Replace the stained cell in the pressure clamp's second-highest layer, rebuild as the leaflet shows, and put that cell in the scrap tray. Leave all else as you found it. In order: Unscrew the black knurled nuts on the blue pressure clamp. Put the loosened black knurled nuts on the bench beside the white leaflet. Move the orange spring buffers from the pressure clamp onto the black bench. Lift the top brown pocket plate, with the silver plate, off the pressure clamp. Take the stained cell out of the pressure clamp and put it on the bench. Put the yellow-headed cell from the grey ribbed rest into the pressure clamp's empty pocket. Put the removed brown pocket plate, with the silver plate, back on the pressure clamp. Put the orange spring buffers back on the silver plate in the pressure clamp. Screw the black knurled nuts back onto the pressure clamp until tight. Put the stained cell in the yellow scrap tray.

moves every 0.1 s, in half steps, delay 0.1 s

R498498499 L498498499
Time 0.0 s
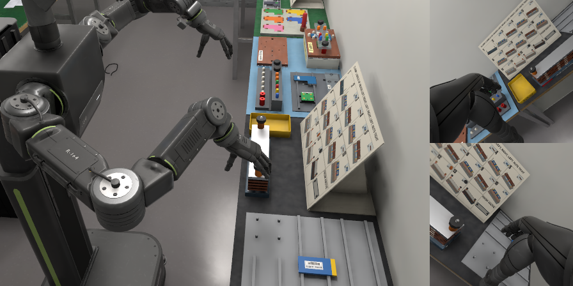C540 R516683440500600500599500490081t513490603i518589604m503589605r489590602l476588586e450645379 L496660553500600500401500510081t513510603i518411604m503410605r489410602l476412586e424639609

R497498500
R494500508506502502500
R487502523518504507500e502498501
R478504541532508511500e502494501
R467504561549512519500e500486497
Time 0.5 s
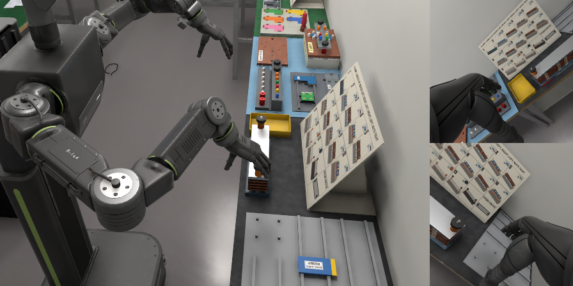C540 R516683442499600503599502489081t513490603i518589604m503589605r489590602l476588586e450645379 L497660553500600500401500510081t513510603i518411604m503410605r489410602l476412586e424639609

R455500579563518527500e500486497
R444494596577526538500e501482498 L496500499
R433482610590536551500e501480498
R425466619598548566500e503474500
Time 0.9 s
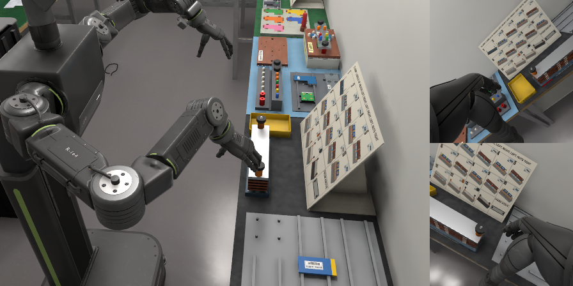C540 R510684453488594532597518483081t513490603i518589604m503590605r489590602l476588586e450643379 L497660553500600500401500510081t513510603i518411604m503410605r489410602l476412586e424639609

R421448621607560583500e500476497
R425428617611572602500e500472497
R434410608613584621500e500470497
R452394592611594640500e498466496 Le503506500
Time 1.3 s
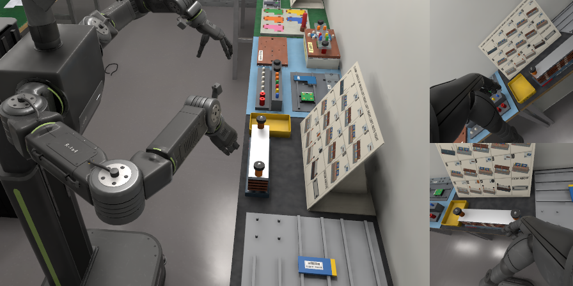C540 R498676474475555580575563480081t513490603i518589604m503590605r489590602l476588586e450639379 L496661553500600500401500510081t513510603i518411604m503410605r489410602l476412586e424638609

R477388574609602659500e497466498 Le503506500
R503392551605608676500e495464496
R530408527601612691500e494464495
R552430506599616702500e497466500
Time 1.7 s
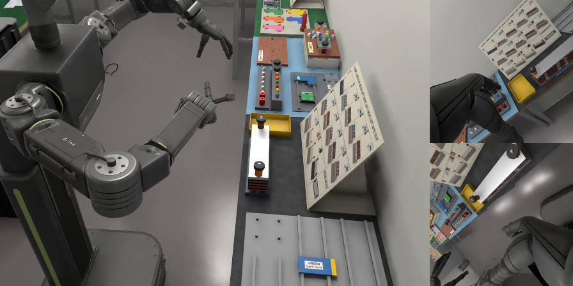C540 R493658488509490599501599510081t513490603i518589604m503590605r489590602l476588586e450633378 L496661553500600500401500510081t513510603i518411604m503410605r489410602l476412586e424639609

R565454493594618709500
R570480487592620709500
R566508478588622704500
R559534465584628696500e512428536
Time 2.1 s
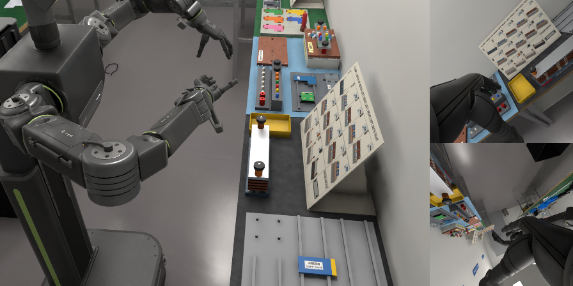C540 R505649488578497562443538573081t513490603i518589604m503590605r489590602l476588586e450625379 L496661553500600500401500510081t513510603i518411604m503410605r489410602l476412586e424639609

R544554448580634682500e508424537
R528566430575642665500e503420538
R510570413567648643500e498422537
R495568404559652622500e496424537
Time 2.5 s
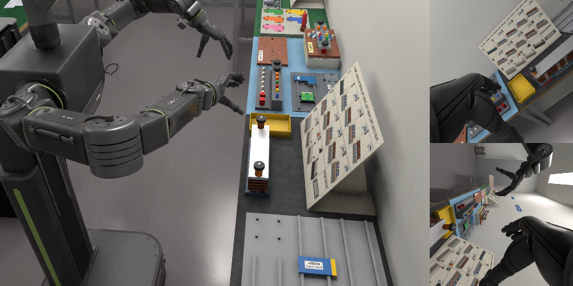C540 R513657480573565518508465593081t513490603i518589604m503590605r489590602l476588586e452615384 L496661553500600500401500510081t513510603i518411604m503410605r489410602l476412586e424639609

R481562395550650601500e493430538
R470554394537646581500e491434537
R461544395527636565500e490440535
R456532401517624549500e491448531
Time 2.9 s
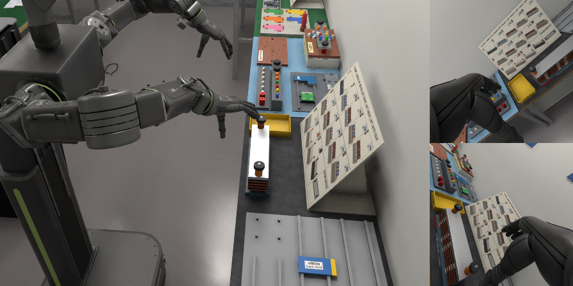C540 R510669465528596502587474542081t513490603i518589604m503590605r490590602l476588586e451604389 L496661553500600500401500510081t513510603i518411604m503410605r489410602l476412586e424639609

R455522413510608536500e490454528
R459512426506590525500e493464525
R464508443502570517500e494472521
R474504459498550512500e498480516
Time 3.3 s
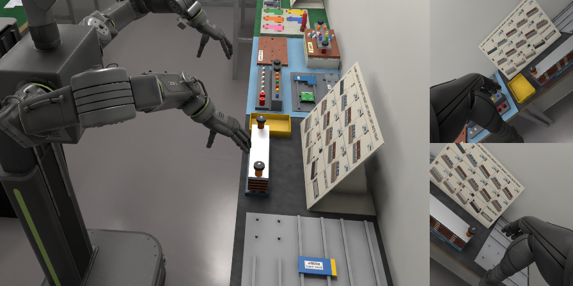C540 R504673451505600501598495482081t513490603i518589604m503590605r490590602l476588586e449597393 L496661553500600500401500510081t513510603i518411604m503410605r489410602l476412586e424639609

R483500473e498488512
R490500487499514504500
hold
hold
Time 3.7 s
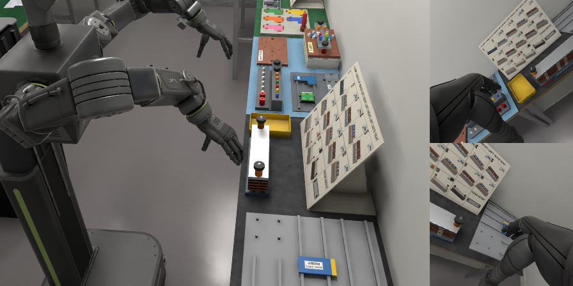C540 R500674446500600500592500461081t513490603i518589604m503590605r490590602l476588586e448594395 L496661553500600500401500510081t513510603i518411604m503410605r489410602l476412586e424639609

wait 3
R497498498
hold
hold
R497498498
L499500494498500499500
L507504485494502501500e512508497
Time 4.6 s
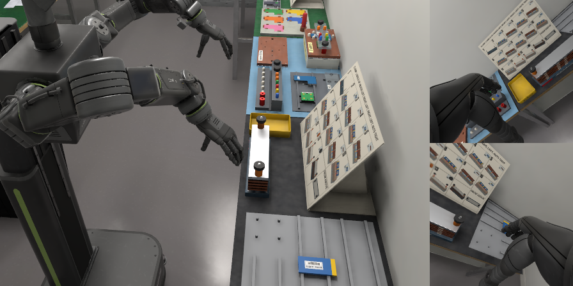C540 R500674446500600500592500461081t513490603i518589604m503590605r490590602l476588586e448594395 L496661553500600500401500510081t513510603i518411604m503410605r489410602l476412586e424639609

L515512468489504501500e523516493
L526520449482506503500e544524484
L534526425476510504500e555530480
L543528401472514506500e573528469
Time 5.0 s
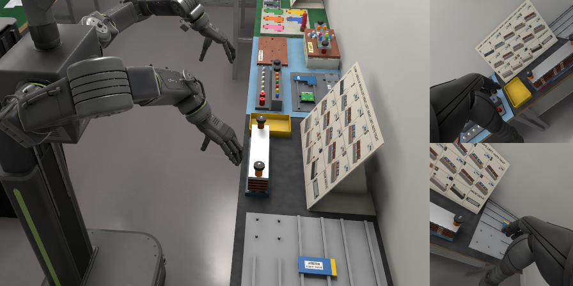C540 R500674446500600500592500461081t513490603i518589604m503590605r490590602l476588586e448594395 L499663548499600493401499512081t513510603i518411604m503410605r489410602l476412586e427641608

L547528381472518506500e585522461
L547528361475522506500e601506448
L546526347482524503500e607490440
L541524343489526501500e610470429
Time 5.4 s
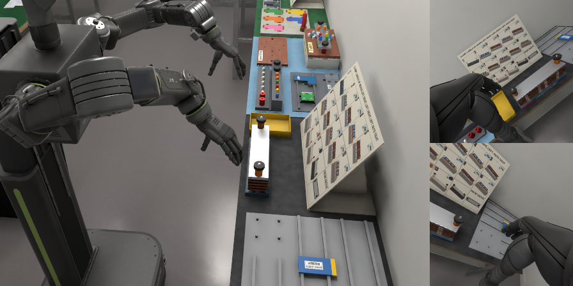C540 R500674446500600500592500461081t513490603i518589604m503590605r490590602l476588586e448594395 L507668529493598480403498522081t513510603i518411604m503410605r489410602l476412586e439645602

L537524348497524500500e606448426
Re501502498 L532524364505522497500e598430419
L532522387513518493500e583414418
L533518414520514491500e567406423
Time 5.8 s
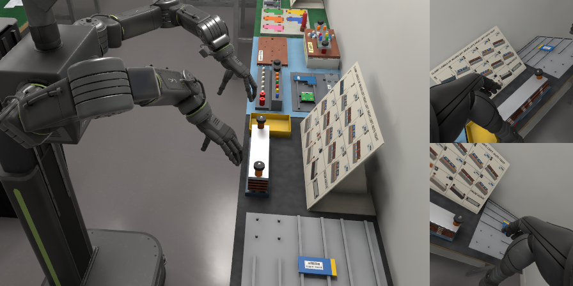C540 R500674446500600500592500461081t513490603i518589604m503590605r490590602l476588586e448594395 L513672506490597479406497535081t513510603i518411604m503410605r489410602l476412586e456639591

L536514442523510488500e550402428
L536508468524506486500e535404433
L536502488524502486500e522414443
L531498499521500486500e513430454
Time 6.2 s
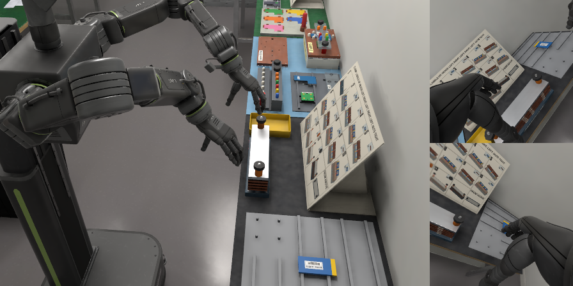C540 R500674446500600500592500461081t513490603i518589604m503590605r490590602l476588586e448594395 L519674497494599492408498540081t513510603i518411604m503410605r489410602l476412586e466624580

L523496503516500490500e508452468
L513496503e505470478
Le503488490
hold
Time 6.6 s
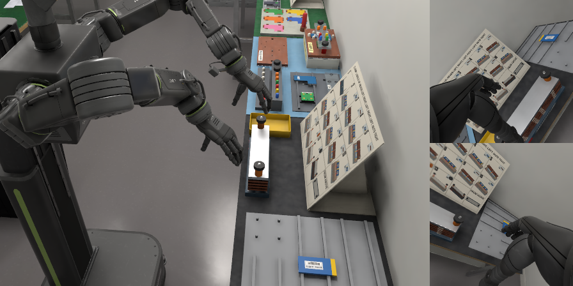C540 R500674446500600500592500461081t513490603i518589604m503590605r490590602l476588586e448594395 L523674498499600500408500540081t513510603i518411604m503410605r489410602l476412586e467615574

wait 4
L497498500
L496496499
hold
hold
hold
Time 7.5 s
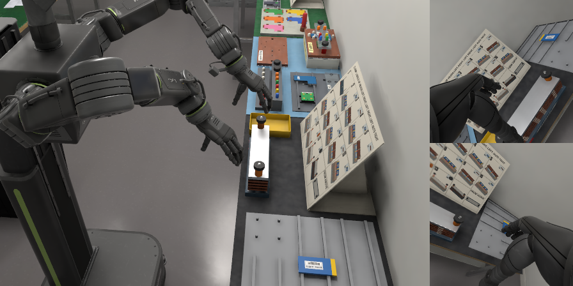C540 R500674446500600500592500461081t513490603i518589604m503590605r490590602l476588586e448594395 L523674498500600500408500540081t513510603i518411604m503410605r489410602l476412586e467614574

hold
B504497507
B512491521
B524483540
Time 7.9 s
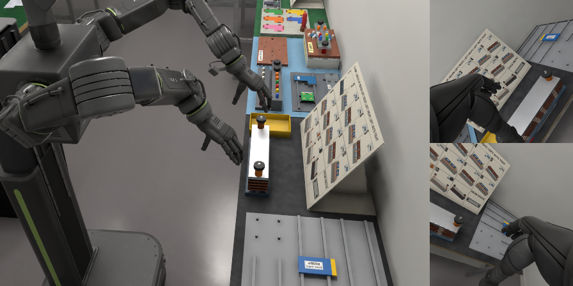C540 R501673447500600500592500462081t513490603i518589604m503590605r490590602l476588586e449594395 L523673499500600500408500539081t513510603i518411604m503410605r489410602l476412586e467614574

B533477555
B538473563
B538473564
B534476557
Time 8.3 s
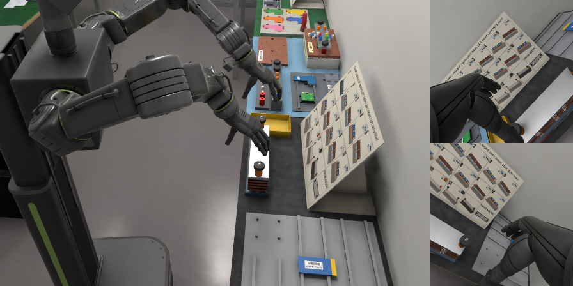C540 R519674455499600500597501477081t513490603i518589604m503590605r490590602l476588586e472594396 L533674510499600500403499524081t513510603i518411604m503410605r489410602l476412586e465614575

B526482544
B515490526
hold
hold
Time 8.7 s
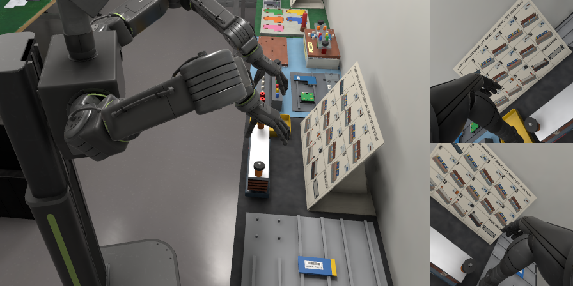C540 R530674463499600500599501488081t513490603i518589604m503590605r490590602l476588586e493594399 L537674519499600500401499513081t513510603i518411604m503410605r489410602l476412586e462614577

hold
hold
hold
hold
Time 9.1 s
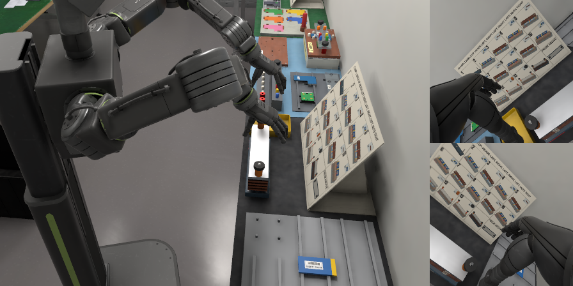C540 R529674463500600500599500487081t513490603i518589604m503590605r490590602l476588586e493594400 L536674520500600500401500513081t513510603i518411604m503410605r489410602l476412586e462614577

hold
hold
hold
Lr500501500
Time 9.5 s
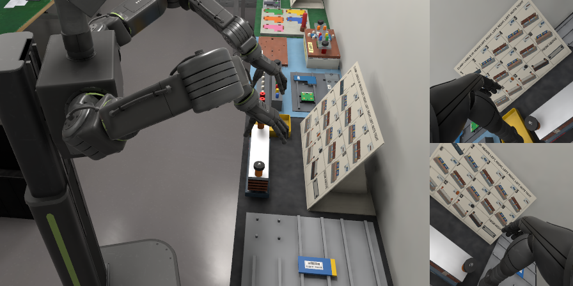C540 R529674463500600500599500487081t513490603i518589604m503590605r490590602l476588586e493594400 L537674520500600500401500513081t513510603i518411604m503410605r489410602l476412586e462614577

Li501500500m501500500r500517501l501507503
Li502500500r501544490l503531505
Lm502500500r502554464l506551489
Lr502538456l505547465
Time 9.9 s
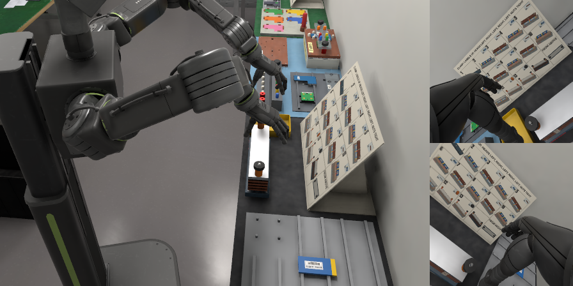C540 R529674463500600500599500487081t513490603i518589604m503590605r490590602l476588586e493594400 L537674520500600500401500513081t513510603i519411604m504410605r490441599l478431591e462614577

Ll504524460
Ll501504474
Ll500500493
Lr500499496l500500498
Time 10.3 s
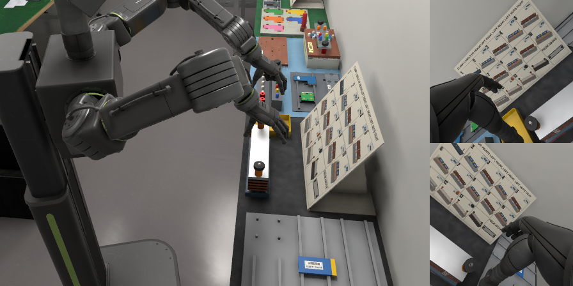C540 R529674463500600500599500487081t513490603i518589604m503590605r490590602l476588586e493594400 L537674520500600500401500513081t513511603i520411604m505410605r492467559l482467552e462614577

Rr500499500 Lr500500498
Ri501500500m501500500r500483501l501493503 Lr500500498l500500499
Ri502500500r501456489l503469505 Lr500500499l500500499
Rm502500500r502446464l506449489
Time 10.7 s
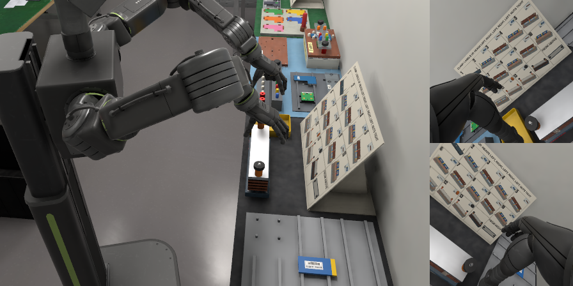C540 R529674463500600500599500487081t513490603i518589604m504590605r490580603l477584588e493594400 L537674520500600500401500513081t513511603i520411604m505410605r492467556l482468551e462614577

Rr502462455l505453465
Rr501486465l504476461
Rl501496474
Rl500501493
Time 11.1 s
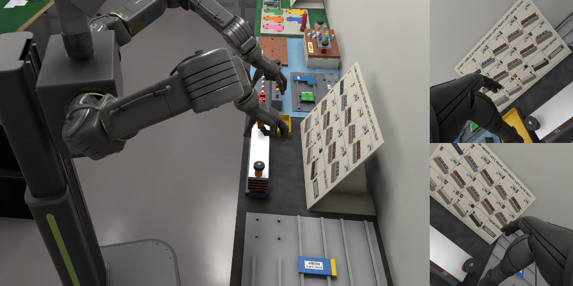C540 R529674463500600500599500487081t513490603i520589604m505590605r491533558l482532555e493594400 L537674520500600500401500513081t513511603i520411604m505410605r492466556l482468550e462614577

R498502499t500502501i500494501m500497500r500501498l500500497 L498502499t500497501i500505501m500503500
R498516499t500508501i500489501m500492500 L498516499t500492501i500511501m500508500
R498534499t500511501i500488501m500488500 L498534499t500488501i500512501m500512500
R498564499t500507501i500495500m500489500 L498562499t500494500i500505500m500511500
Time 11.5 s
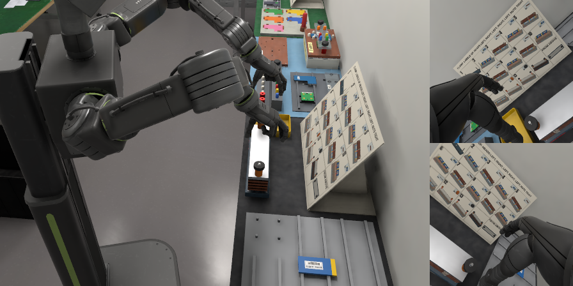C540 R529675463500600500599500487076t513494604i520581605m505585605r491534556l482533550e494594400 L537675520500600500401500513076t513506604i520419606m505416605r492466556l482468550e463614577

R500584497t500505500i500497500m500495500 L498584499t500496500i500503500m500505500
R500586497t500505500i500498500e531546525 L498586499t500495500i500502500m500502500
R500572497t501522499i500489500m500491499r500500498l501500498 L498574499t501478500i500511500m500509499r500500498l501499499
R496546499t500502500i500499500m500499500r500499500l501500500 L498546499t500495500i500502500m500503500r500500499l501500500
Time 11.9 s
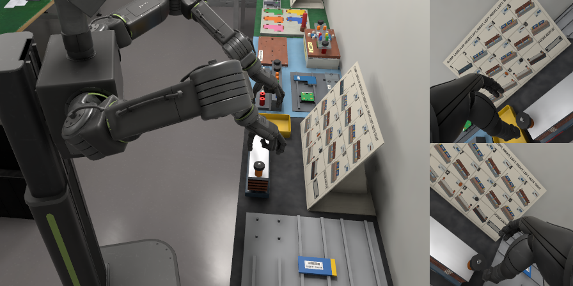C540 R530687463499600500599501487062t513502605i520576605m505577605r491534555l482533550e498601402 L537687520499600500401499513061t513498605i520424605m505423605r492466556l482468550e465620577

Lt500503500i500498500m500499500r500500501
R496508499r500500501l500500501 Li500495500r500500501l500500501
hold
hold
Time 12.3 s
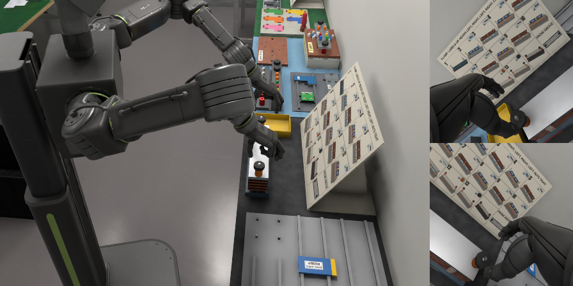C540 R529691463500600500599500487059t513504605i520575605m505576605r492534555l482533550e500603404 L537691520500600500401500513059t513496605i520425606m505425605r492466556l482467550e466623577

hold
R498500499500504500500t500502500i500498500m500497500 L497500500500504500500t500499500i500501500m500503500
R497502500498510499500t500504500i500496500m500495500 L496502499500510500500t500496500i500504500m500505500
R496506499498520499500t500504500i500496500m500495500 L494506501500520500500m500505500e493496505
R494510501500530500500t500504500i500496500m500495500 L493510502500528500500i500504500m500505500
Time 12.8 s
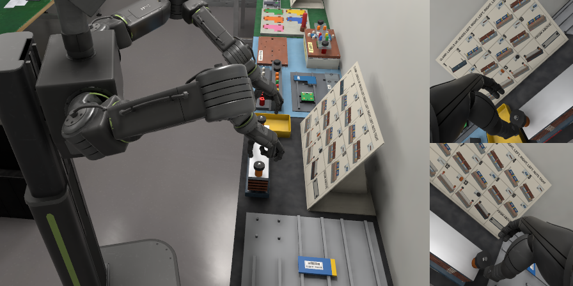C540 R530692463500600500599500485054t513506605i520573605m505572605r492534555l482533550e500604404 L537692519500600500401500516055t513495605i520427606m505427605r492466556l482467550e466623577

R493514502500538500500t500504500i500496500 L493514502498536499500t500497500i500504500
R492516501500542500500t500506500m500497500e512514540 L492514501498542499500t500497500
R492516501500544500500t501523497i500489499m500489498r500500498l500500498e509504553 L490516502500544500500t500497500m500501500
R492516501500546500500t500505500i500497500m500497500r501500500l501500500e504494559 L490516502500546500500t500489499i500505499m500506499r500500499l500500499
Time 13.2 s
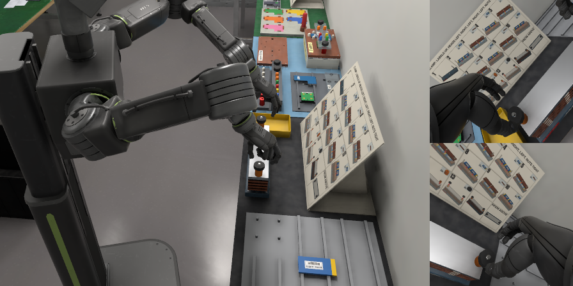C540 R529694463500600500594500466045t513511605i520568605m505568605r492534555l482533550e501606409 L536694520500600500406500534048t513492605i520431606m505431605r492466556l482467550e464623578

R492516501500546500500t499496500i500502500m500502500r500500501e500490564 L492516501500546500500t500499500i500501500m500501500r500499500
R492516501498546499500r500500501l500500501e501498560 L492516501500546500500t500489498i500505499m500505499r500500499
R492518501498546499500e501502557 L492518501500546497500t500504500i500498500m500497500r500500501
R493518499500546500500t500497500e502512548 L494518501500546497500
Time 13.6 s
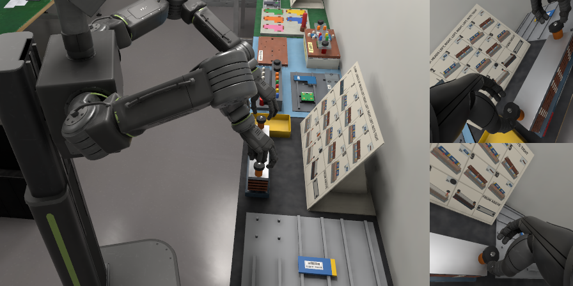C540 R528697463500600500582500443043t512512605i520568605m505568605r492534556l482533550e502604418 L535697520499600500418499557037t513484604i520435605m505435605r492466555l482467550e464624579

R494518501500544500500 L496520499498544499500m500497501l500500501
R496518499500540500500 L497518498500542500500
R498516499500532500500 L497516498500534500500
R498512499500524500500 L497510498500526500500
